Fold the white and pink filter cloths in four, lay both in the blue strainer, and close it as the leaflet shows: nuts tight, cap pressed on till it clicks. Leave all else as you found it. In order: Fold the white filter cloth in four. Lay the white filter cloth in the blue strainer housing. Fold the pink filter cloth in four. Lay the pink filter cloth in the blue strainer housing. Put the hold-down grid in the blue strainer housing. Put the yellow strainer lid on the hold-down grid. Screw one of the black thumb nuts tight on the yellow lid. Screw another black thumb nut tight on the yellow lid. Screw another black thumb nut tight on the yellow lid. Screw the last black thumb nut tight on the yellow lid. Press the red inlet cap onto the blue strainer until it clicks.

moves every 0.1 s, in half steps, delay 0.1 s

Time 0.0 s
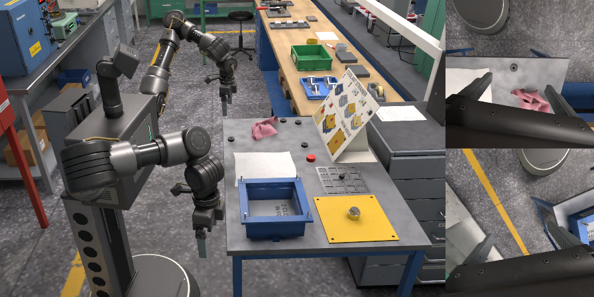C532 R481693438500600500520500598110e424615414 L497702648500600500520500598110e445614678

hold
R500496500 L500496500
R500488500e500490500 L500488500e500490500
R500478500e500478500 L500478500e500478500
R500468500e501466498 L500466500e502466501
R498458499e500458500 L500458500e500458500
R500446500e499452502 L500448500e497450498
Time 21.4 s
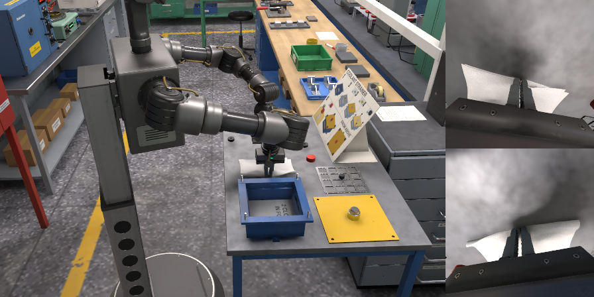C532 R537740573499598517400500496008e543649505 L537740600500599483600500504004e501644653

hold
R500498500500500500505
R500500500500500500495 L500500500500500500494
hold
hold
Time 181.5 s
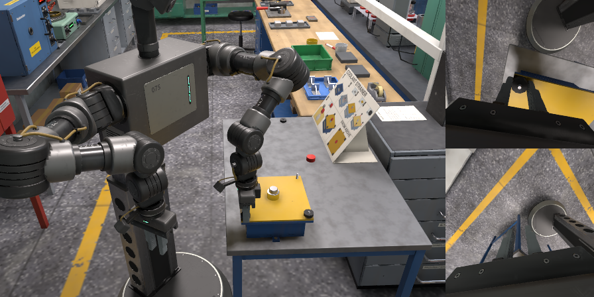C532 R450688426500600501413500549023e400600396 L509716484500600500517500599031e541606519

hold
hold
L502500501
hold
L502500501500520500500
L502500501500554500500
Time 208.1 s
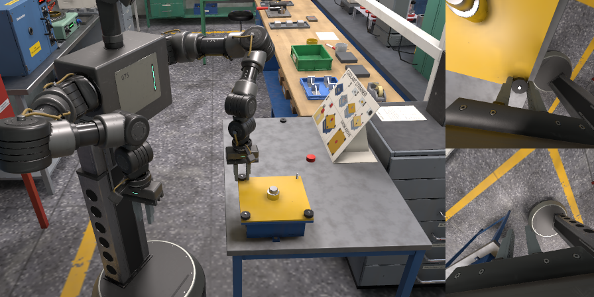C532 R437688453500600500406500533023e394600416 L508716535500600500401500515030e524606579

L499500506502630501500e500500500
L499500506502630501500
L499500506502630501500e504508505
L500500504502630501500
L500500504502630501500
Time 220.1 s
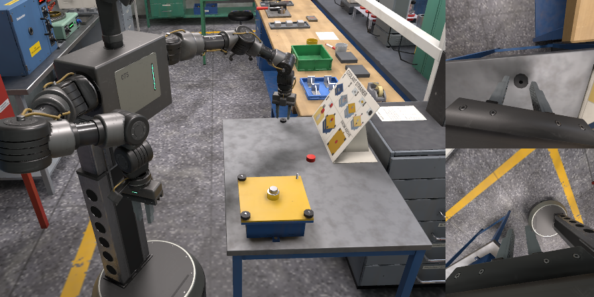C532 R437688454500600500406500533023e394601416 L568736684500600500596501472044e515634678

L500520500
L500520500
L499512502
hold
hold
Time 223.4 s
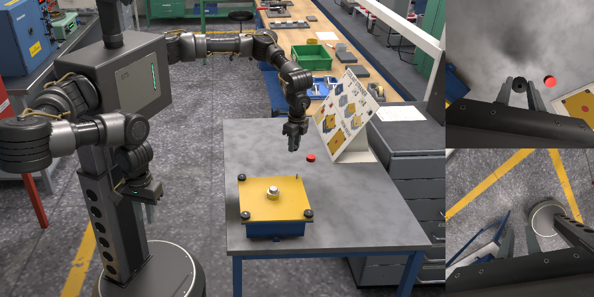C532 R437688454500600500406500533023e394601416 L563715576500600501566500575030e535621621

L494454375498460499500e488468383
L494444384498460499500e480464388
L495454387500464500500
L494478391500468500500
L494496412500474500500
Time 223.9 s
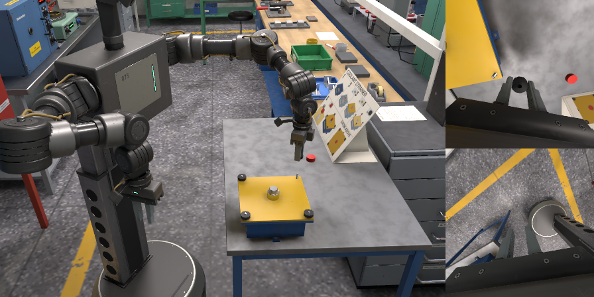C532 R437688454500600500406500533023e393601416 L562704545500600500537500593030e530616591

L498500439499482497500
L500504472
L499508493500498500500
L501506503
hold
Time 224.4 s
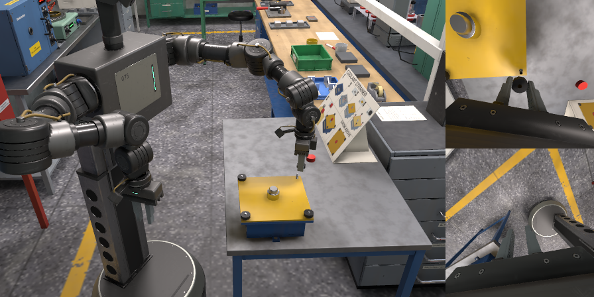C532 R437688454500600500406500533023e393601416 L561705535500600500527500596030e526619581

hold
hold
L491508504498474499500
L482516508498452499500
L486524508498446499500
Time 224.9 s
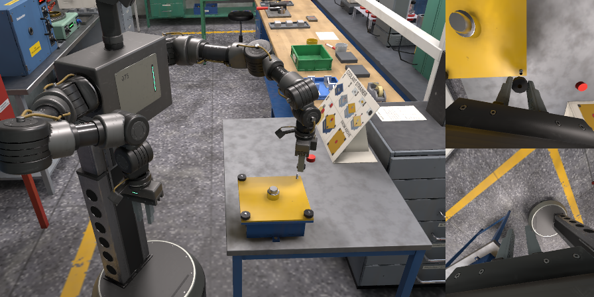C532 R437688453500600500406500533023e393601416 L560706535500600500516500599030e527621584

L495524502500456500500
L500520500500474500500
L499514497500490500500
L500510500
L499510502
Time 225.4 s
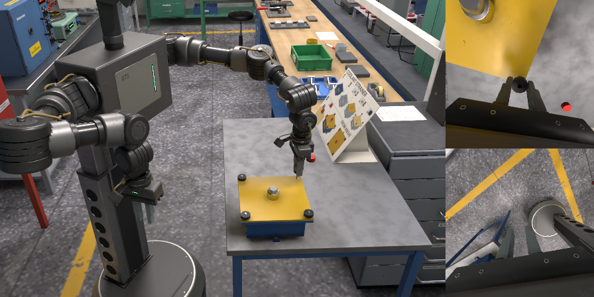C532 R437688453500600500406500533023e393601416 L559711535500600500490500599030e527625585

hold
hold
L500500500
hold
hold
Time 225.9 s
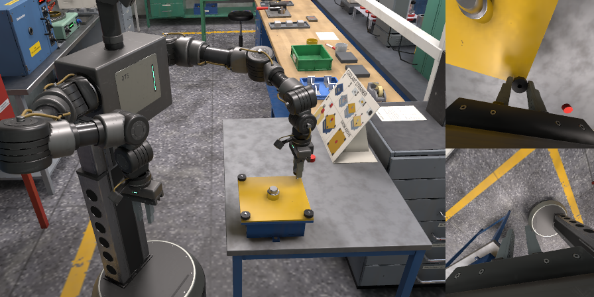C532 R437688454500600500406500533023e393601416 L559712535500600500490500599030e527625585

L500510500
L500518500500508500500
L500518500500550500500e499496493
L500510500500596500500e498482495
L499504502500622500500e501474494
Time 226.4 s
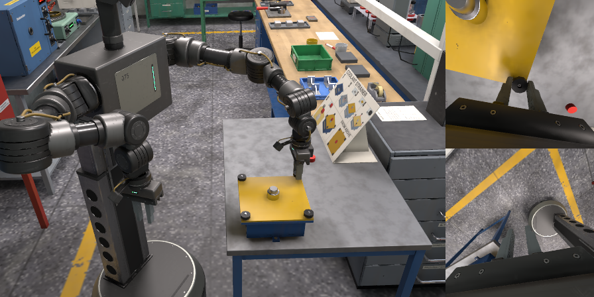C532 R437688454500600500406500533023e394601416 L559715535500600500512500599030e527625583

L499502502500626500500
L499502502500628500500
L501502503500626500500
L501502503500628500500
L501502503500628500500e503492499
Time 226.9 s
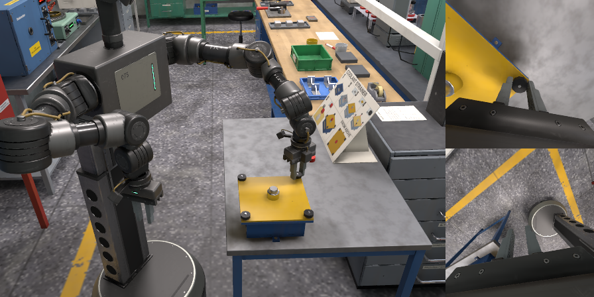C532 R437688454500600500406500533023e394601416 L559715535500600500594500533030e526619582

L502502501500628500500e503502499
L500502500500626500500e504506500
L500502500500628500500e501504498
L500502500500630500500e498502499
L500502500500630500500e503504499
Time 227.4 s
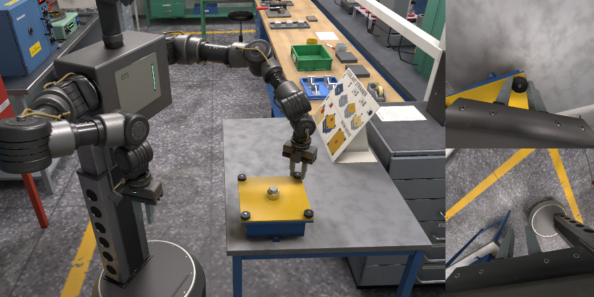C532 R437688454500600500406500533023e394601416 L559715535500600500571500429030e526619582

L500502500500628500500
L500502500500628500500e502504501
L500502500500628500500e500506500
L499502502500626500500e503504504
L499502502500626500500e502498501
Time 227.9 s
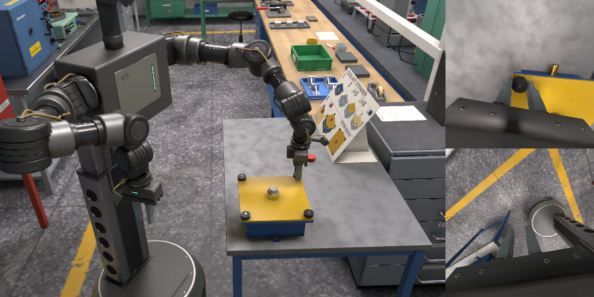C532 R437688454500600500406500533023e394601416 L559715535500600500466500406030e526619582

L499502502500628500500e502500501
L499502502500630500500e502498501
L499502502500628500500e502498501
L499502502500628500500e502500501
L499502502500628500500e499504502
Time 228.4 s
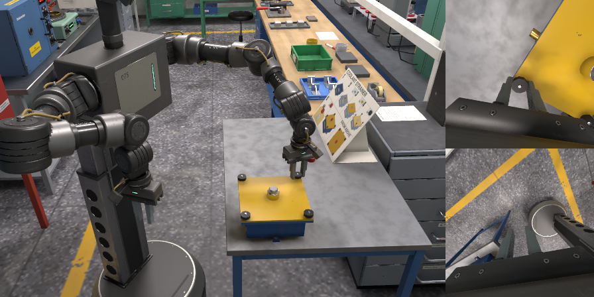C532 R437688454500600500406500533023e394601416 L559715535500600500401500489030e526619582

L499502502500628500500e499504502
L499502502500630500500
L499502502500620500500
L499502502500578500500
hold
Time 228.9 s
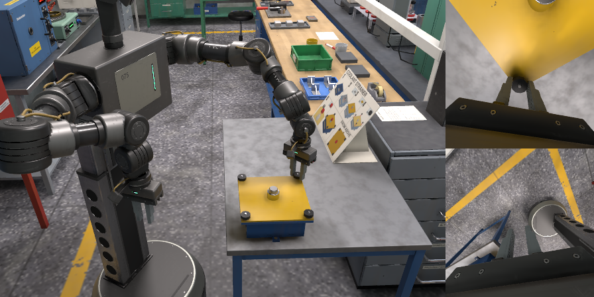C532 R437688454500600500406500533023e394601416 L559715535500600500443500582030e526617581

L499502502500506500500
L499502502500500500500
hold
L500500500500500500500
hold
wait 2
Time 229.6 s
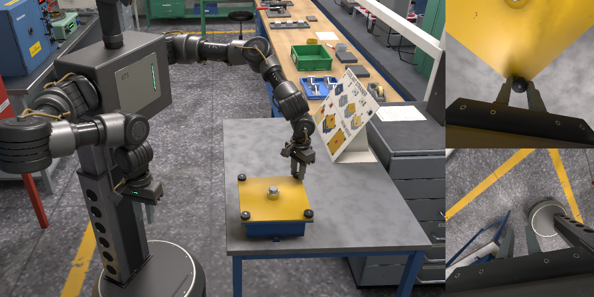C532 R437688454500600500406500533023e394601416 L559715535500600500449500586030e526616581

L500500500500500500500
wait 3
L500502500500448500510
L501502503500398500500
L501502503500372500500
L499502502500372500500
L500500500500370500500
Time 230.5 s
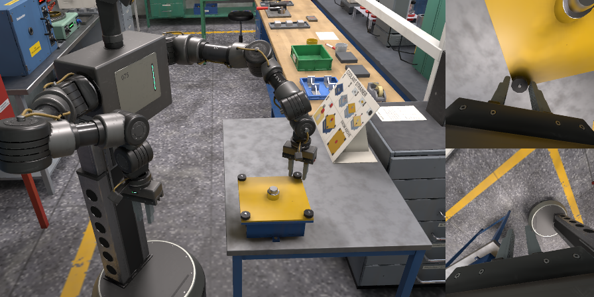C532 R437688454500600500406500533023e394601416 L559716535500600500403500525040e527621583

L500500500500372500500
L500500500500372500500
L500500500500372500500e503516499
L500500500500374500500e501504498
L500500500500374500500e502498497
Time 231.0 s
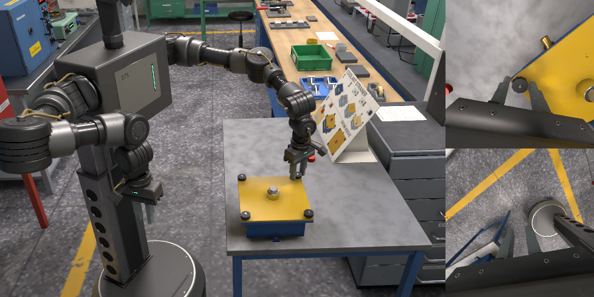C532 R437688454500600500406500533023e394601416 L559716535500600500436500423040e527626583

L498500499500372500500
L498500499500372500500e500504500
L499500502500372500500e503498499
L502500501500372500500e502494497
L499500502500374500500e499500502
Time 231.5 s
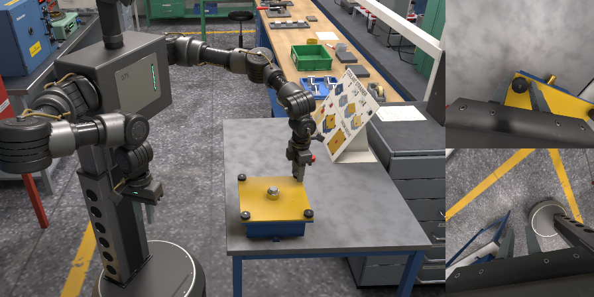C532 R437688454500600500406500533023e394601416 L559716535500600500542500409040e527626584

L498500499500374500500e498500499
L500498500500372500500e498500499
L500500500500372500500e499500497
L499500502500370500500e499498502
L499500502500372500500e500500500
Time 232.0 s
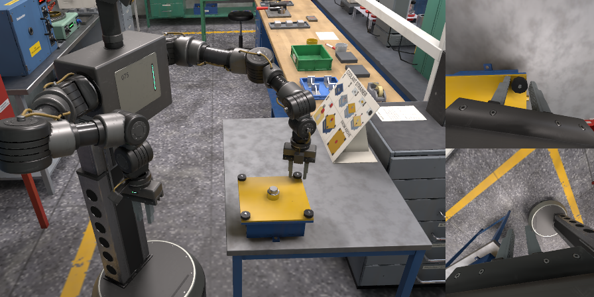C532 R437688454500600500406500533023e394601416 L559716535501600500600499498040e527626583

L500498500500372500500e499500497
L500500500499372502495e497504501
L500500500500372500500e501502503
Re500498500 L499500502500388500462e501500503
L497500501500472500500
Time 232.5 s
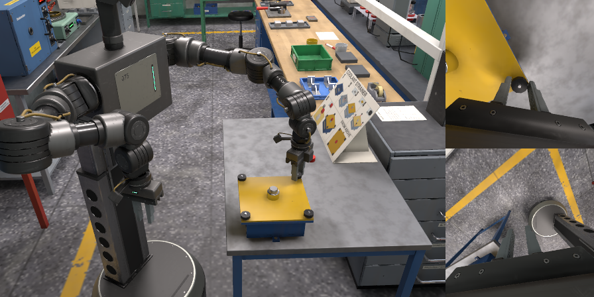C532 R437689454500600500406500533023e393602416 L559716535500600500549500587030e527627583

L500498500500562500490
L500498500500616500500
L500498500500628500500e500470496
L500498500500630500500
L500498500500630500500
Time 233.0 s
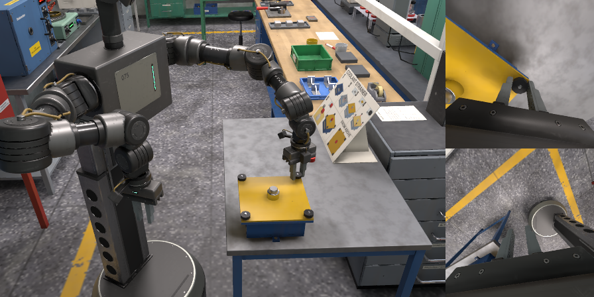C532 R437688454500600500406500533023e394601416 L559716535500600500598500522030e527621583

L500498500500628500500e501488498
L500498500500628500500e500498500
L500498500500626500500e500500500
L500498500500628500500e501498498
L500498500500628500500e497498498
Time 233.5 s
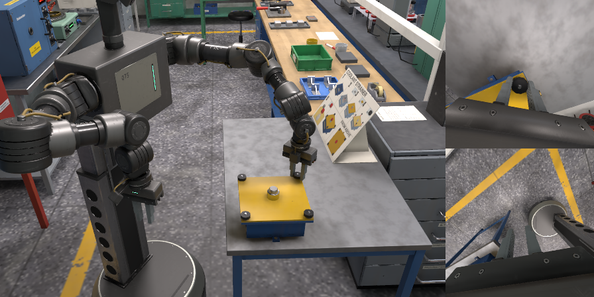C532 R437688454500600500406500533023e394601416 L559716535500600500563500422030e526620582

L499498502500630500500e500496500
L499498502500628500500e499502502
L499498502500628500500e499502502
L499498502500628500500e500500500
L499498502500628500500e498500499
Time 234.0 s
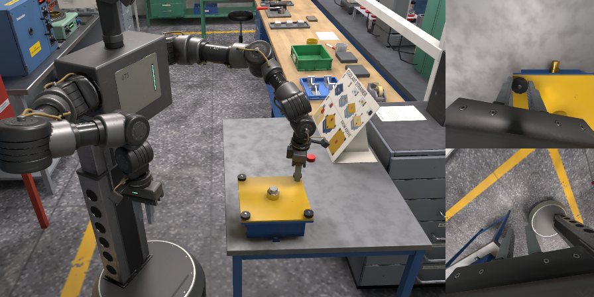C532 R437688454500600500406500533023e394601416 L559716535500600500457500410030e526620582

L499498502500630500500e503498499
L499498502500628500500e503496499
L499498502500628500500e503498499
L499498502500628500500e500500500
L499498502500628500500e500500500
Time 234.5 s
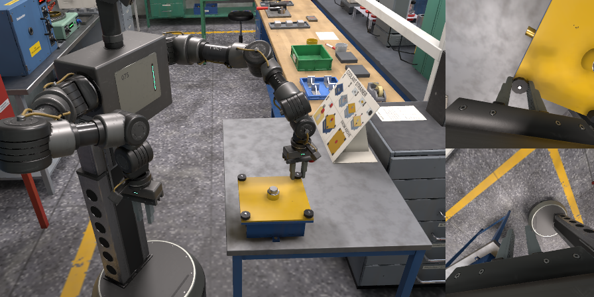C532 R437688454500600500406500533023e394601416 L559716535500600500400500500030e526620582

L499498502500628500500
L499498502500628500500e499486497
L501498503500622500500
L501498503500580500500
hold
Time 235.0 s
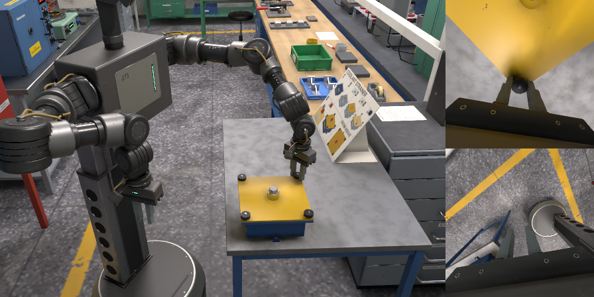C532 R437688454500600500406500533023e394601416 L559716535500600500446500584030e526617581

hold
L501498503500500500500
hold
hold
L501496503498448499510
L501496503498398499509
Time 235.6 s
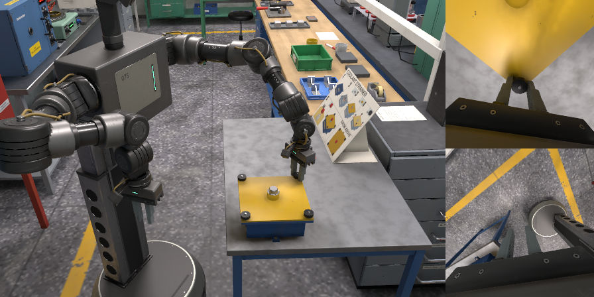C532 R437688453500600500406500533023e393601416 L559716535500600500439500579030e526617581

L503496504500374500500
L499500502500374500500
L500500500500372500500
L498500499500372500500
L500500500500372500500
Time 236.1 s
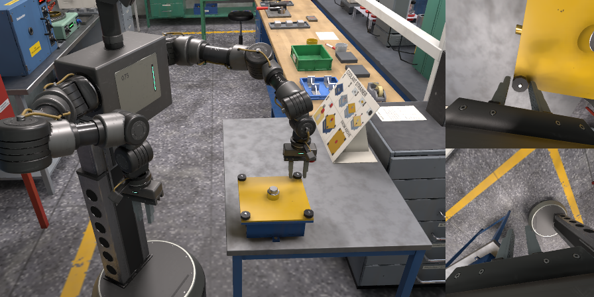C532 R437688454500600500406500533023e394601416 L559716536500600500402500480039e527624584

L500500500500372500500e501520498
L499500502500370500500e501508498
L500498500500372500500e498496499
L498500499500372500500
L498500499500372500500e502502497
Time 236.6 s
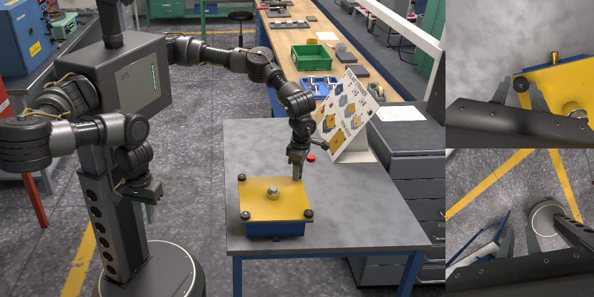C532 R437688454500600500406500533023e394600416 L559715536500600500475500403039e527626584

L499502502500372500500e499496502
L502498501500372500500e502494497
L500498500500370500500e499504497
L500500500500372500500e498502499
L500500500500372500500e498496499
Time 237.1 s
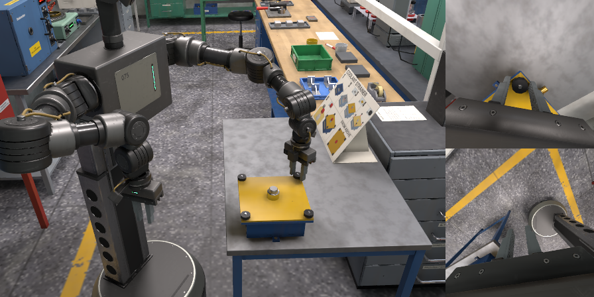C532 R437688454500600500406500533023e394601416 L559715536500600500577500436039e527627584

L500500500500372500500e499496497
L498500499500370500500e499502497
L499500502500372500500e498502503
L499500502500372500500e499500502
L499500502500372500496e499498502
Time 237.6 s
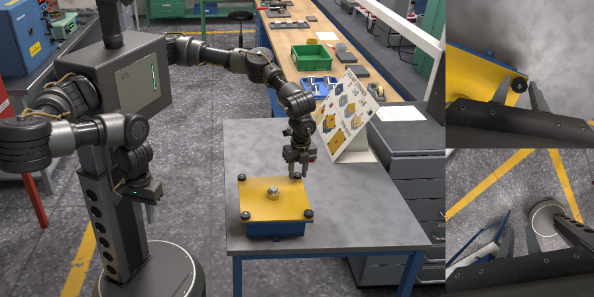C532 R437688454500600500406500533023e394600416 L559716536500600500591500541039e527626583

L500500500500372500500e499500497
L500498500500390500463
L500498500500470500500
L503498502498562499490
L503498502498616499500e501472503
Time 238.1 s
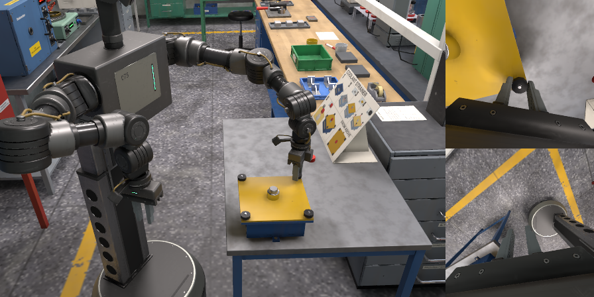C532 R437688453500600500406500533023e394601416 L559716535500600500561500579030e527626584

L502498501500630500500
L502498501500632500500
L502498501500632500500
L502498501501630498500
L502498501501628498500e497490496
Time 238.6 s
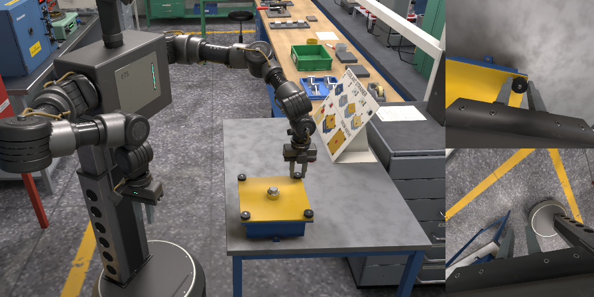C532 R437688454500600500406500533023e394600416 L559716536500600500597500478030e527620582

L500498500501628498500e503500499
L499498502500628500500e499500502
L499498502500628500500e502498501
L499498502500628500500e500500500
L499498502500628500500e500500500
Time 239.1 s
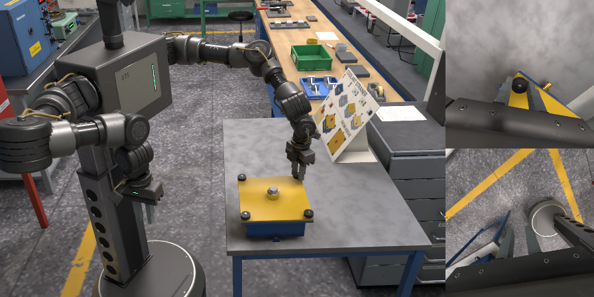C532 R437688453500600500406500533023e394601416 L559716535500600500522500403030e526620582

L499498502500628500500e503498499
L498498503500628500500e499498502
L498500503500630500500e499500502
L498500503500628500500e503500502
L498500503500628500500e502498501
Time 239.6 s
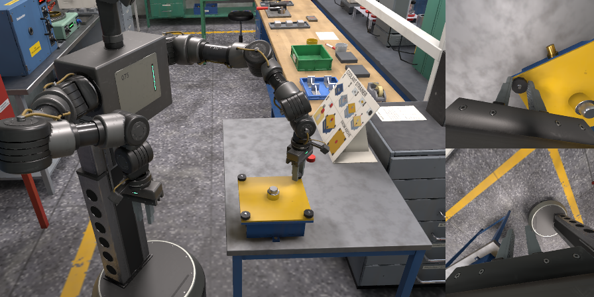C532 R437688453500600500406500533023e394601416 L559716535500600500422500438030e526620582

L500498504500628500500e503498502
L500498504500628500500e501500503
L500498504501628498500e501498503
L502498505501628498500e502496501
L502498505500628500500
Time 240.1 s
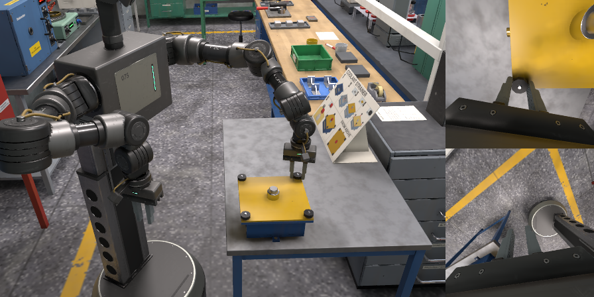C532 R437688453500600500406500533023e394601416 L559716535500600500410500544030e526619582

L502498505500620500500
L502498505501578498500
hold
hold
hold
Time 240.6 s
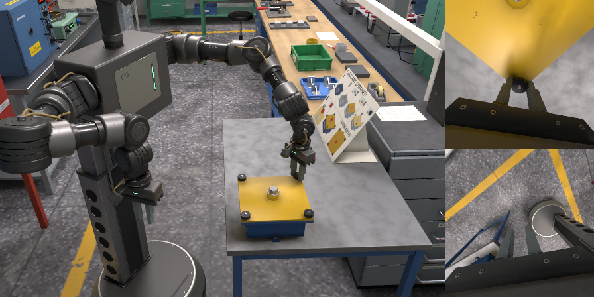C532 R437688453500600500406500533023e394600416 L559716535500600500448500586030e526616581

L504500505500450500510
L505500507500400500509
L505500507500372500500
L501500503500370500500
L500500500500370500500
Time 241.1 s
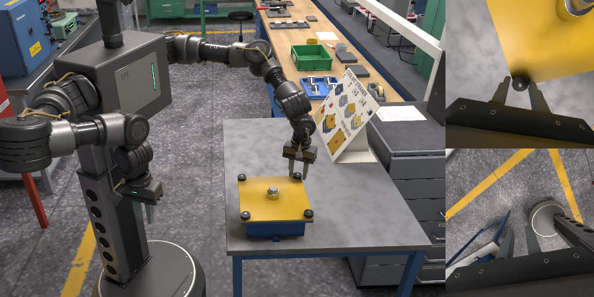C532 R437688454500600500406500533023e394600416 L559716536500600500403500525039e527621583

L500500500500372500500
L498502499500372500500
L500500500500372500500
L499500502500372500500e500508500
L499500502500372500500
